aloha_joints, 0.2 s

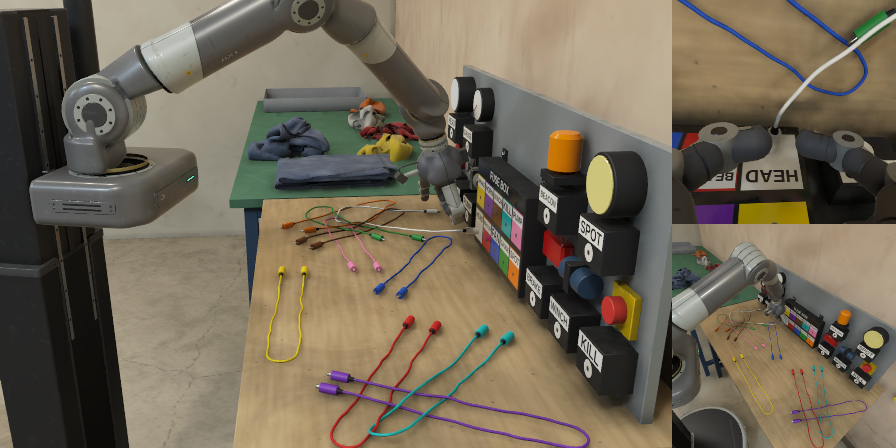R joints -12 57 34 83 -57 40 -54, 660 403 85, 25 19 -95, -32 94 10, 17, tips 0 -21 158, 30 123 158, 0 19 160, -30 120 161. Torso joints 797. Base. Camera 677 -1106 573, -18 93 -32, 98 18 -1
[-0.204, 0.989, 0.588, 1.451, -1.002, 0.698, -0.941, 0.11, 0.000, -0.021, 0.158, 0.030, 0.123, 0.158, 0.000, 0.019, 0.160, -0.030, 0.120, 0.161, 0.797, 0.000, 0.000, 0.000]

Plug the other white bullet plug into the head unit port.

[-0.258, 0.872, 0.553, 1.592, -1.039, 0.680, -0.696, 0.11, 0.000, -0.021, 0.157, 0.030, 0.124, 0.157, 0.000, 0.020, 0.160, -0.030, 0.125, 0.157, 0.798, 0.000, 0.000, 0.000]
